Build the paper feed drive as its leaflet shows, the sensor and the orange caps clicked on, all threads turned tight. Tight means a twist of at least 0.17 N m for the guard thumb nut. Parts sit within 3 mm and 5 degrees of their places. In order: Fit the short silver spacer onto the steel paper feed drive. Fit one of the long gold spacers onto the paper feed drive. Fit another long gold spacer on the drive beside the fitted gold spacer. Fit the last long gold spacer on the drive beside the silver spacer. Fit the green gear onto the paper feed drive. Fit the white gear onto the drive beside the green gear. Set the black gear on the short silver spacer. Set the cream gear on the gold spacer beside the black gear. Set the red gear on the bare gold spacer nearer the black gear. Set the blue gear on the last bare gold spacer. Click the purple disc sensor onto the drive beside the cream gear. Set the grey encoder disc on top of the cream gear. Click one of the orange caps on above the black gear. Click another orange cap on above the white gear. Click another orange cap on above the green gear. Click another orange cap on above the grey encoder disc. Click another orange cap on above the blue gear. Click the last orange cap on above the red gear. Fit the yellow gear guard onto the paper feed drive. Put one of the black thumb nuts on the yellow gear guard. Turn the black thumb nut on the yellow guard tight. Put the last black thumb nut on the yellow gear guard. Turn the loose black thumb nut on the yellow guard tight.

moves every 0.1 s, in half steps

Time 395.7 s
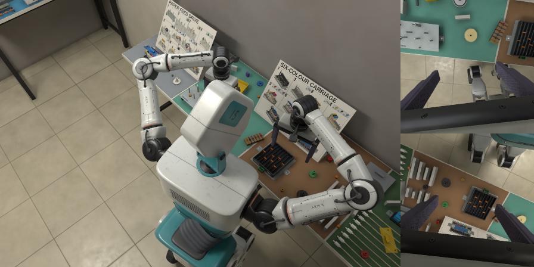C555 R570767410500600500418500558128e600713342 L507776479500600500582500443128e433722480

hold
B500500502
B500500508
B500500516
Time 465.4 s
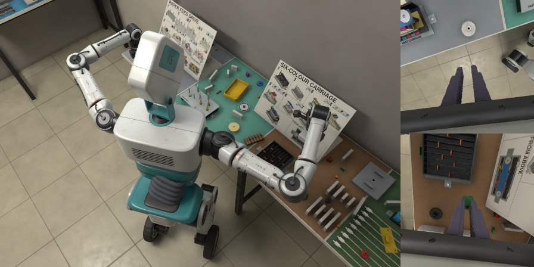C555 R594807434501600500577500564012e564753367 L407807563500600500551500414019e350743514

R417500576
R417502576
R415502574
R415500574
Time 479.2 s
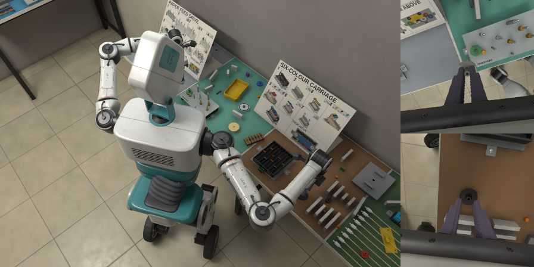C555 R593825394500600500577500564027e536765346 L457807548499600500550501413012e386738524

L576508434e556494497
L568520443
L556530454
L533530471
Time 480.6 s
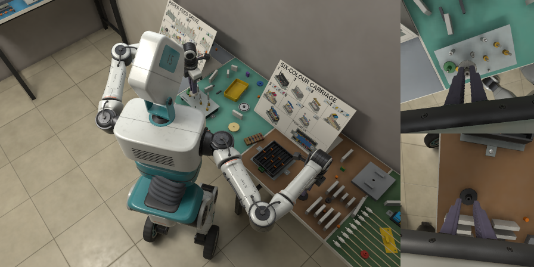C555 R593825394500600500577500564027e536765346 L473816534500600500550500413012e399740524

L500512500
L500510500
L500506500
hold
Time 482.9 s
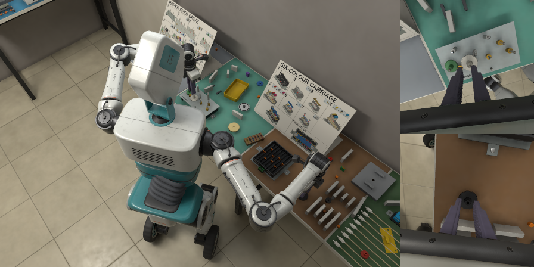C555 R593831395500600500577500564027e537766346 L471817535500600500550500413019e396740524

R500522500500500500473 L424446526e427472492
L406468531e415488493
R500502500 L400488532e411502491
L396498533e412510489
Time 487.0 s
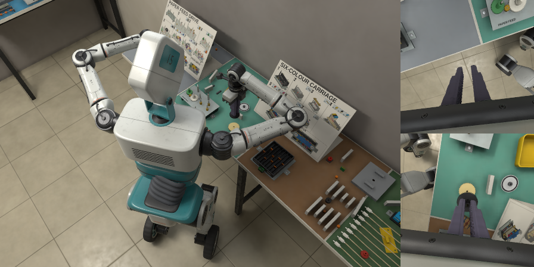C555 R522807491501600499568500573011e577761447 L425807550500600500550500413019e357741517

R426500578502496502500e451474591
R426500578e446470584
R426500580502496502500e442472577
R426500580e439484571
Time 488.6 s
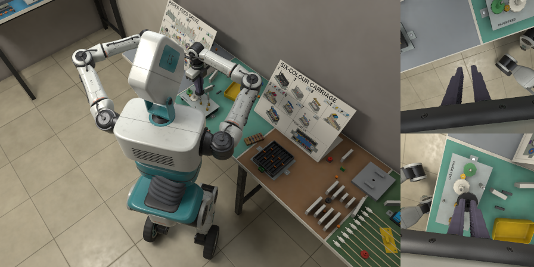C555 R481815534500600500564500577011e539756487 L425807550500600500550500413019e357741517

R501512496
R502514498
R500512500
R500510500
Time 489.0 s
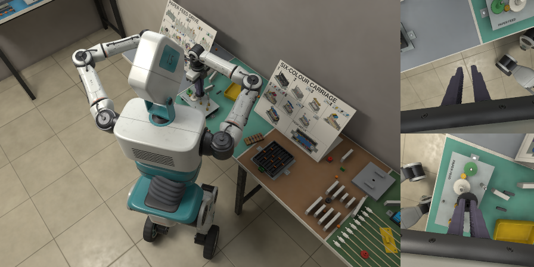C555 R481817533500600500564500577011e539757486 L425807550500600500550500413019e357741517

R500510500
hold
hold
hold
R500508500
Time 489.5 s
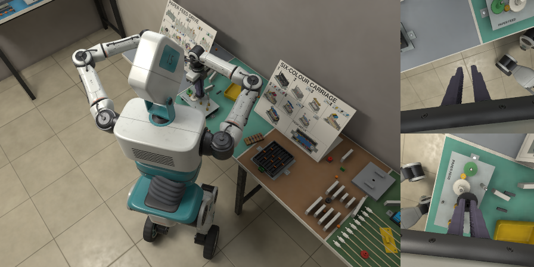C555 R481819533500600500564500577011e540758486 L425807550500600500550500413019e357741517

R500516500
R500524500
R500528500
R500522500
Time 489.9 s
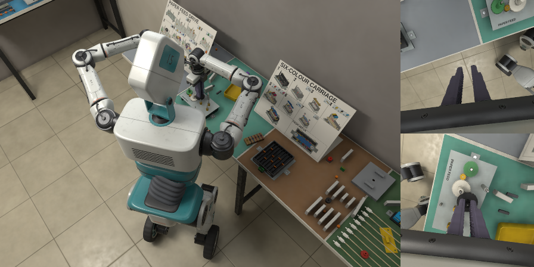C555 R481823533500600500564500577011e540760487 L425807550500600500550500413019e357741517

R500512500500500500510
R500504500500500500508
hold
hold
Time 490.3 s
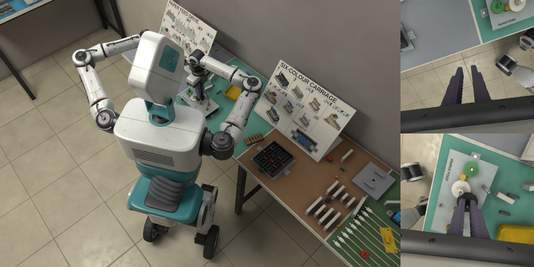C555 R481825533500600500564500577011e540761487 L425807550500600500550500413019e357741517

hold
hold
hold
hold
R500488498 L493500504
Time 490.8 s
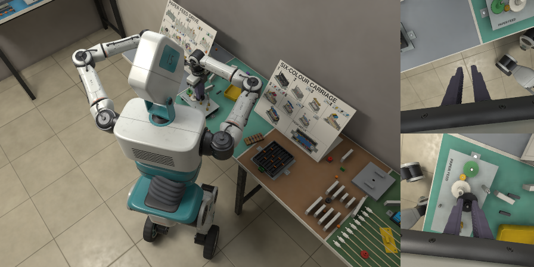C555 R481825533500600500564500577019e540761487 L425807550500600500550500413019e357741517

R503476495 L481498506
R512456487 L467498509
R522444477500500500540 L460500512
R538448458500500500540 L465502511e477500486
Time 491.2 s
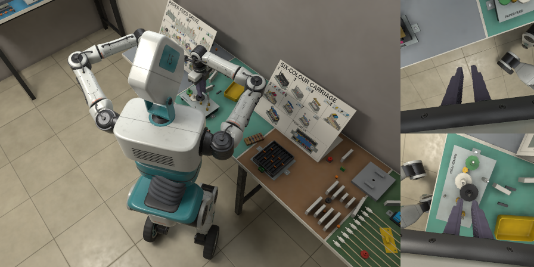C555 R485815529500600501564500577019e543757485 L417807552500600500550500413019e353742515

R556462442500500500540 L477502507
R566480432498500500540 L488500502
R569492429498500500527 L496500501
R569500427 L500500500
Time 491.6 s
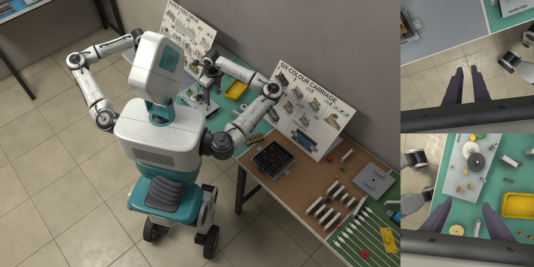C555 R499811515499600501564500577069e558756473 L415807553500600500550500413019e351742514

R569502427
R569502427e560498423
R569506425e555502418
R565518428498500498500
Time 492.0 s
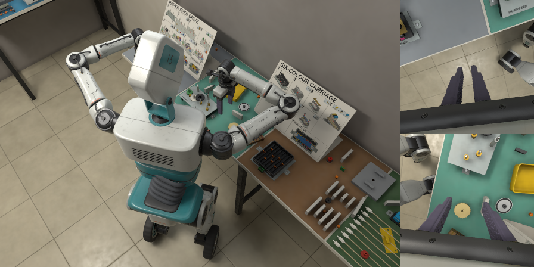C555 R514812498500600501564499577069e572757456 L415807553500600500550500413019e351742514

R562534434
R547548452
R529558470
R513548485
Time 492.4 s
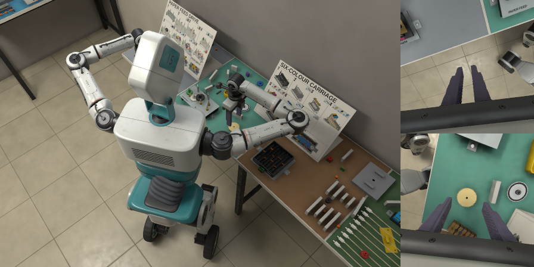C555 R523822489500600500564500577069e579762441 L415807553500600500550500413019e351742514

R505530495
R502514498
hold
R500500500
hold
R500502502
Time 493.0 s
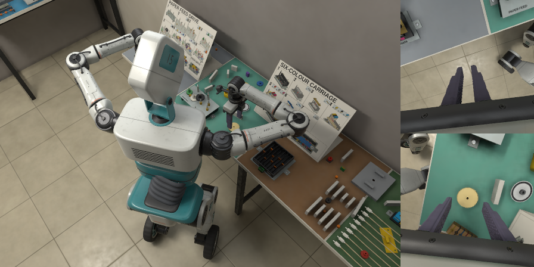C555 R524825489500600500564500577069e580764439 L415807553500600500550500413019e351742514

R500512500
R500526500
R500540500
R500548498
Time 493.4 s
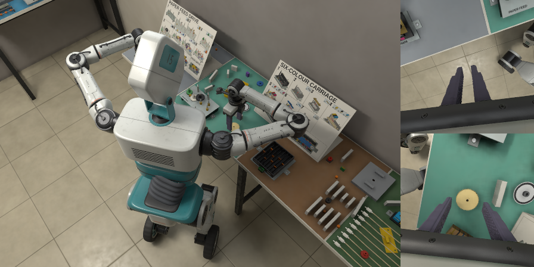C555 R524829489500600500564500577069e580766439 L415807553500600500550500413019e351742514

R498540498
R500526500
R500512500
R500504500
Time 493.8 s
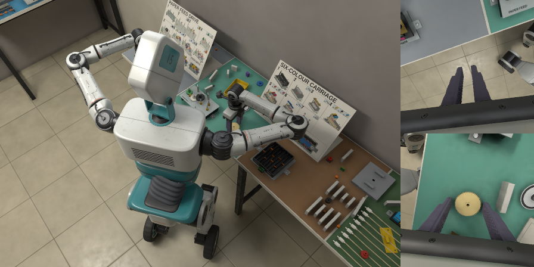C555 R523837489500600500564500577069e580768439 L415807553500600500550500413019e351742514

hold
R500500500500500500460
R500500500500500500460
R500500500500500500460
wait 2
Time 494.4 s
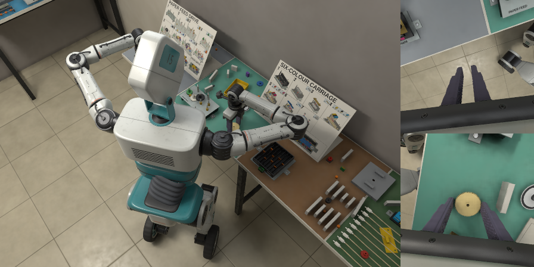C555 R523837489500600500564500577053e580769439 L415807553500600500550500413019e351742514

R500500500500500500460
R500500500500500500490
R500500500500500500490
R500500500500500500490
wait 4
R500488500
R500474500
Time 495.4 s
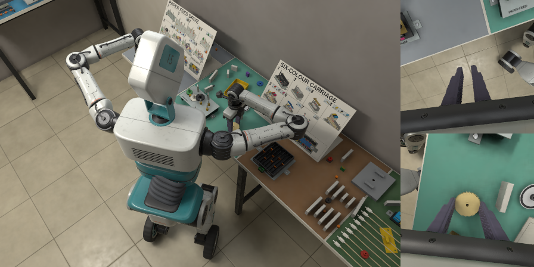C555 R523835489500600500564500577053e580768439 L415807553500600500550500413019e351742514

R500452500
R496434503e500470508
R488420511e491462524
R474416524e484460544
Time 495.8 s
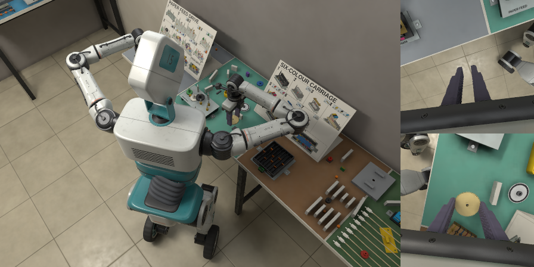C555 R522820490500600500564500577053e579762441 L415807553500600500550500413019e351742514

R457432537498498500500
R441452551498496500500
R431474561500496500500
R425490564502494500500
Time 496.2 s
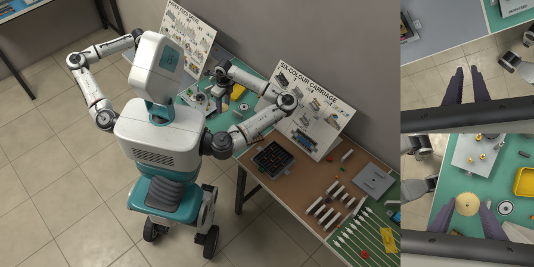C555 R508811502500600499562501578053e571756459 L415807553500600500550500413019e351742514

R425498564502494500500
R426502566502494502500
R426506566502494502500
R427510564
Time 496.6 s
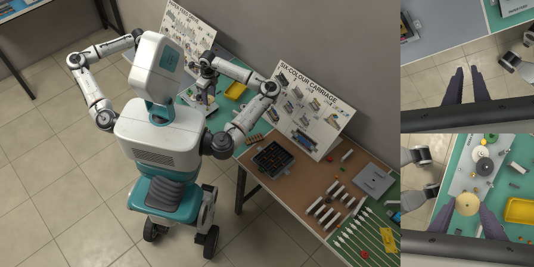C555 R491811516500600499559501581053e556755475 L415807553500600500550500413019e351742514

R438520555502496502500
R452532544
R471532526
R488526513
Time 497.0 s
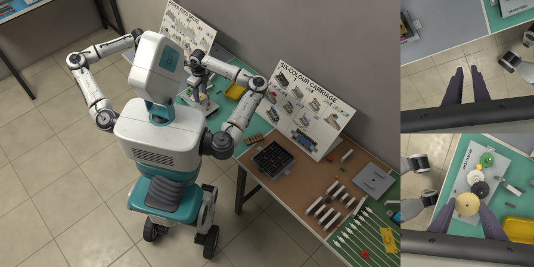C555 R482817524500600499557500582053e545758484 L415807553500600500550500413019e351742514

R498514502
hold
hold
hold
R500506502
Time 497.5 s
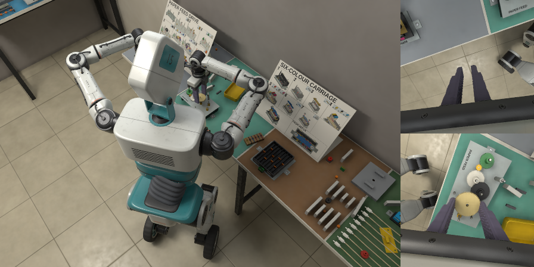C555 R482818524500600500557500582053e545758484 L415807553500600500550500413019e351742514

R502512502
R500514502
R500512500
R500510500
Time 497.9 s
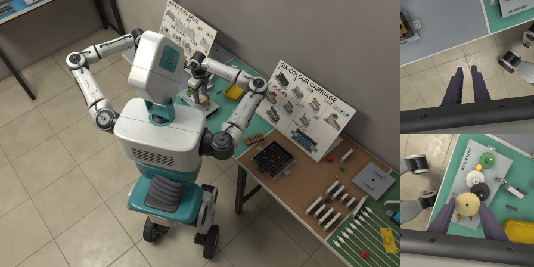C555 R482821524500600500557500582053e545760484 L415807553500600500550500413019e351742514

R500508500
R500506500
hold
hold
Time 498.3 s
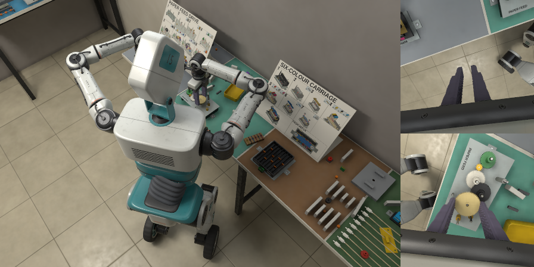C555 R482822524500600500557500582053e545761484 L415807553500600500550500413019e351742514

hold
R500510500
R500522500
R500522500
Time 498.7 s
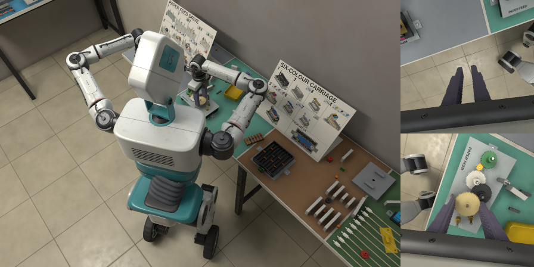C555 R482825524500600500557500582053e545762484 L415807553500600500550500413019e351742514

R500516500500500500510
R500508500500500500508
hold
hold
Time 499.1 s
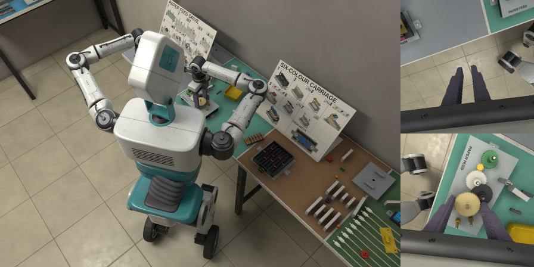C555 R482827524500600500557500582062e545763484 L415807553500600500550500413019e351742514

R500502500
hold
hold
hold
R500492500
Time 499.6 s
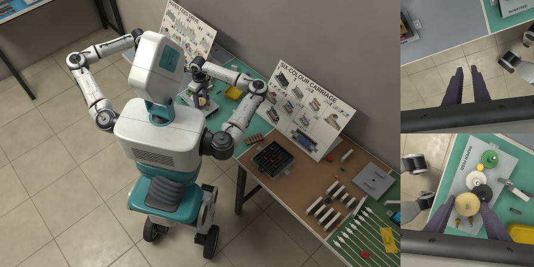C555 R482827524500600500557500582061e545763484 L415807553500600500550500413019e351742514

R500478500
R500458500
R500442500
R500436500
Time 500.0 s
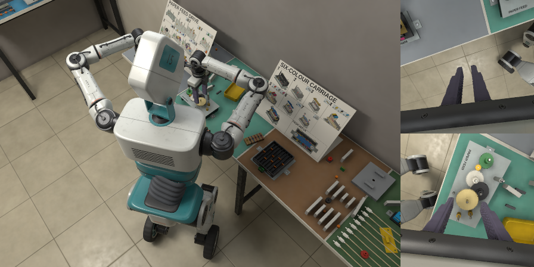C555 R482816524500600500557500582061e545759484 L415807553500600500550500413019e351742514

R500438500
R500456500
R500476500
R500490500
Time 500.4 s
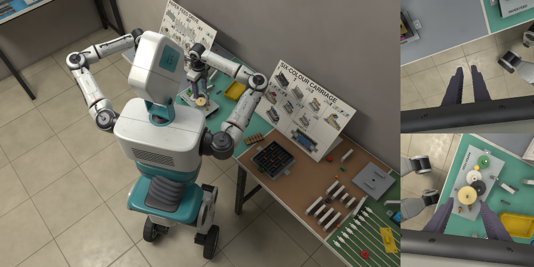C555 R482808524500600500557500582061e544754483 L415807553500600500550500413019e351742514

hold
R500500500
hold
B500500499
B500500489
B500500472
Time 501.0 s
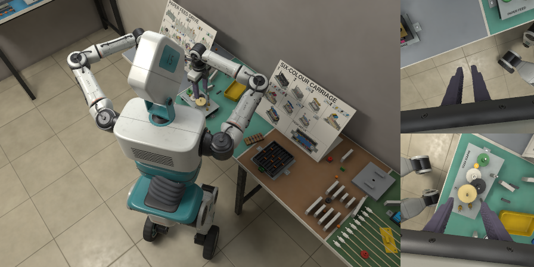C555 R484808523500600500559500580061e545754482 L418807554500600500548500412019e352742515

B500500456
R504500499 L504500499 B500500446
B500500445
B500500454
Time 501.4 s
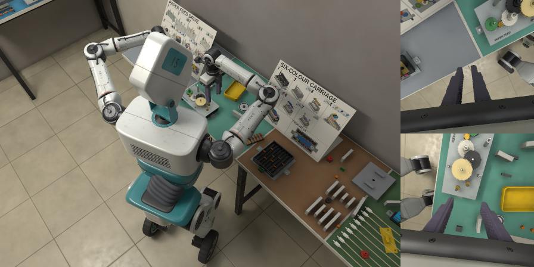C555 R499808517500600500570500571061e553754466 L437807556500600500535500406019e367742528

B500500470
B500500488
R496500501 L496500501
R498500500500500498500
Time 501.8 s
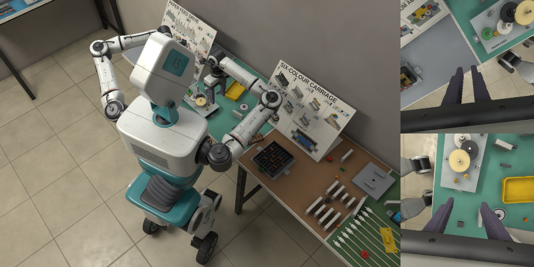C555 R503808513500600500574500567061e555754460 L444807556500600500530500405019e373742532

hold
hold
R508500490
R516498476500500500466
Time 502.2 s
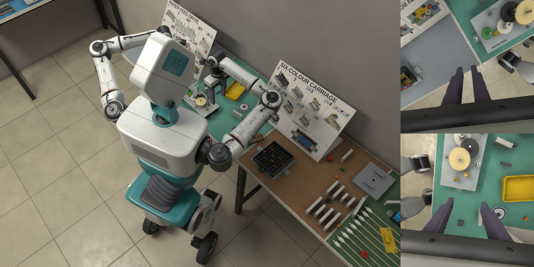C555 R504808513500600500574500567061e556753460 L444807556500600500530500405019e373742532

R532498457
R547500440498502498500
R558500425
R563500416496502499500
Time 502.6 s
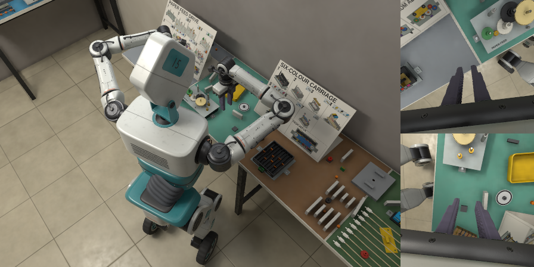C555 R516808498501600500575499567027e566754449 L444807556500600500530500405019e373742532

R564500414496504499500
R565500416
R564500414495502497500
R566500413495504497500
